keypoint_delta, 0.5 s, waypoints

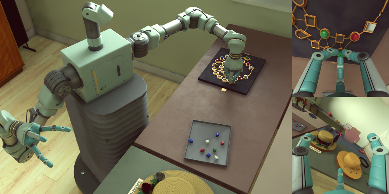R -387 928 765, 90 7 -44, -44 -5 -90, 142, tips 0 -82 147, 71 41 147, -71 41 147. L 397 1181 1385, 0 100 0, 99 0 14, 11, tips 0 13 146, 12 -7 146, -12 -7 146. Base. Camera 1222, -4 68 73, 100 6 0

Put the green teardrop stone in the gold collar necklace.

R500500500500500500500500500 L500501499488501500511501500t500494497i492503496m509505495 B500500500
